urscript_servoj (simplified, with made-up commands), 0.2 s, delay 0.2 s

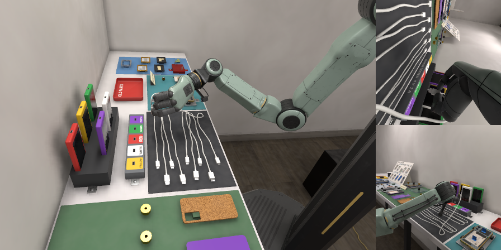R joints -22 10 106 58 -68 -122, 563 389 103, 70 57 -43, -58 81 11, 3, tips 23 40 129, 25 69 131, 8 55 75, -14 52 67. Torso joints 623. Base. Camera 107 832 532, 44 -66 -61, -79 -61 9
servoj([-0.3861, 0.1771, 1.8414, 1.0194, -1.1839, -2.1229])
rq_move(248)
set_thumb([0.023, 0.040, 0.129])
set_index([0.025, 0.069, 0.131])
set_middle([0.008, 0.055, 0.075])
set_ring([-0.014, 0.052, 0.067])
set_torso([0.623])
set_base([0.000, 0.000, 0.0000])

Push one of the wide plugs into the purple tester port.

servoj([-0.3593, 0.3252, 1.5294, 1.1447, -1.1524, -2.4492])
rq_move(255)
set_thumb([0.024, 0.051, 0.124])
set_index([0.026, 0.058, 0.126])
set_middle([0.008, 0.054, 0.076])
set_base([0.000, 0.000, 0.0003])
